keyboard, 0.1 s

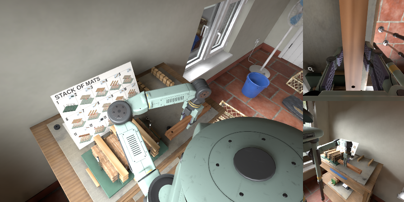R 272 789 552, -1 100 -2, 66 0 -75, 43. Base. Camera 891, 8 76 65, 99 -11 0

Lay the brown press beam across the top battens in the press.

> a12 r21 s7 x9
